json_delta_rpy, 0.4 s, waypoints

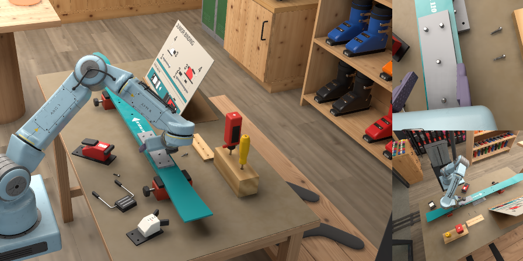R 567 4 81, 0 71 -71, 100 -1 0, 72. Base. Camera 36 -1313 1069, 37 75 -55, 91 -41 5

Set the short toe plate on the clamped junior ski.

{"arm": {"position": {"x": 2.7, "y": 0.1, "z": 40.4}, "rotation": {"roll": 0.0, "pitch": -0.1, "yaw": 0.0}, "grip": 0.99}, "base": {"forward": 0.0, "left": 0.1, "turn_left": 0.0}}
